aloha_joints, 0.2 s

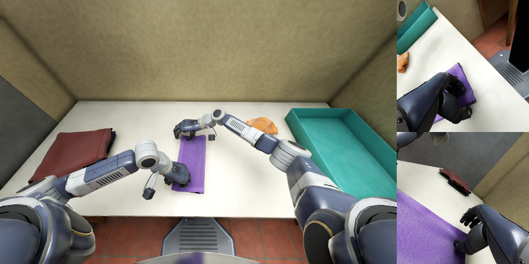R joints 16 58 -79 55 116 -51 -77, 529 86 34, 0 38 -92, 2 92 38, 42, tips 14 19 125, 21 75 125, 4 75 125, -13 76 122, -28 78 109. L joints 59 55 -106 121 62 -76 -27, 289 97 32, 0 25 -97, 2 97 25, 40, tips 15 -19 124, 21 -74 125, 4 -74 125, -12 -76 122, -28 -77 109. Torso joints 565. Base. Head 0 52. Camera 109 0 620, 62 0 -79, 0 -100 0
[1.022, 0.952, -1.842, 2.110, 1.085, -1.325, -0.463, 0.42, 0.015, -0.019, 0.124, 0.021, -0.074, 0.125, 0.004, -0.074, 0.125, -0.012, -0.076, 0.122, -0.028, -0.077, 0.109, 0.276, 1.012, -1.371, 0.960, 2.019, -0.892, -1.338, 0.43, 0.014, 0.019, 0.125, 0.021, 0.075, 0.125, 0.004, 0.075, 0.125, -0.013, 0.076, 0.122, -0.028, 0.078, 0.109, 0.565, 0.000, 0.000, 0.000, 0.001, 0.902]

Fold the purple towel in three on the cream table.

[1.028, 0.953, -1.845, 2.110, 1.086, -1.324, -0.467, 0.43, 0.015, -0.019, 0.124, 0.021, -0.075, 0.125, 0.004, -0.075, 0.126, -0.012, -0.075, 0.122, -0.028, -0.078, 0.109, 0.275, 1.009, -1.369, 0.957, 2.021, -0.893, -1.342, 0.43, 0.015, 0.019, 0.124, 0.021, 0.075, 0.125, 0.004, 0.075, 0.125, -0.013, 0.076, 0.121, -0.028, 0.078, 0.109, 0.565, 0.000, 0.000, 0.000, 0.001, 0.902]
